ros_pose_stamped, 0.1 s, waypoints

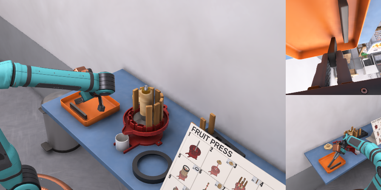R 411 163 91, -24 68 -70, -94 -33 0, 11. Camera 114 -1301 1165, 30 75 -59, 93 -37 0
pose: {position: {x: 0.4108, y: 0.1627, z: 0.0908}, orientation: {x: -0.752, y: 0.532, z: 0.318, w: 0.224}}
gripper: {position: 0.0115}

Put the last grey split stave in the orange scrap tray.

pose: {position: {x: 0.4191, y: 0.1398, z: 0.0527}, orientation: {x: -0.752, y: 0.540, z: 0.309, w: 0.219}}
gripper: {position: 0.0000}
